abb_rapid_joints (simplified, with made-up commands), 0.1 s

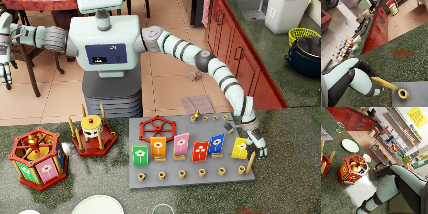R joints 146 117 -94 130 -113 104 -170, 387 -339 354, 0 0 -100, 100 0 0, 81, tips 13 -10 103, 18 89 104, 3 90 105. L joints 88 67 -79 37 99 -64 51, 683 570 141, 0 0 -100, -79 -62 0, 26, tips 12 -20 104, 18 -59 106, 4 -58 105. Torso joints 176. Base. Camera 1349 159 1036, -73 6 -68, 8 100 0
T_ROB_R: MoveAbsJ [145.6,117.2,-93.7,129.6,-112.9,104.1,-170.2], v10, fine, tool0;
T_ROB_R: g_MoveTo 80.6;
T_ROB_R: Set_thumb [12.6,-10.3,103.3];
T_ROB_R: Set_index [17.8,89.0,104.3];
T_ROB_R: Set_middle [3.4,89.6,105.3];
T_ROB_L: MoveAbsJ [88.2,66.7,-78.9,36.5,98.7,-63.5,50.7], v10, fine, tool0;
T_ROB_L: g_MoveTo 25.7;
T_ROB_L: Set_thumb [12.5,-20.3,104.1];
T_ROB_L: Set_index [17.5,-58.6,105.9];
T_ROB_L: Set_middle [3.9,-58.5,104.9];
Set_torso [176.2];
Set_base [0.0,0.0,0.0];

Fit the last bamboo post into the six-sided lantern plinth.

T_ROB_L: g_MoveTo 22.5;
T_ROB_L: Set_thumb [12.5,-23.1,105.1];
T_ROB_L: Set_index [18.5,-55.6,105.9];
T_ROB_L: Set_middle [2.9,-55.6,105.9];
Set_base [0.2,0.0,0.0];
